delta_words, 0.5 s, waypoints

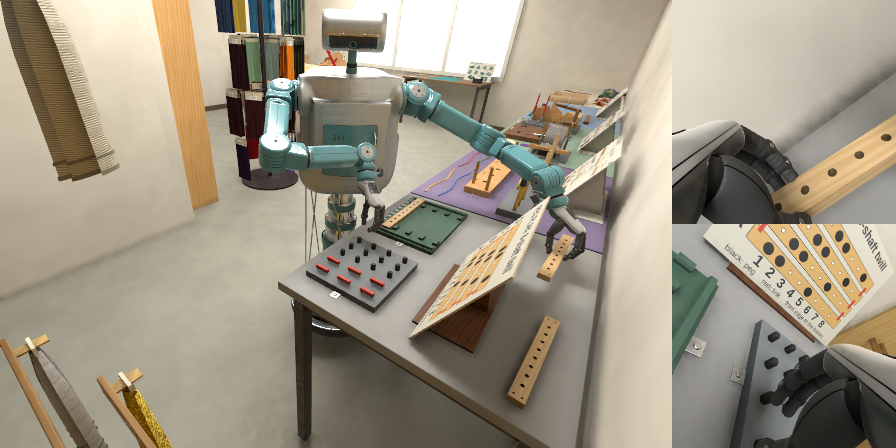R 126 538 925, -18 98 -10, 44 -1 -90, 33, tips 15 23 124, 24 71 125, 6 70 125. L 682 546 811, -15 98 -17, -75 0 66, 27, tips 15 -25 124, 24 -67 125, 7 -68 125. Base. Camera 595, 2 50 86, 100 -4 0

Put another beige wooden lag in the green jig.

R left 138 up 120 tipaway 2 ccw 1 tipright 3 close 1t500500500i500500500m500500500 L left 137 up 3 away 51 tipnear 2 ccw 31 tipright 1 close 15t501483495i499509498m500508498 B500500500
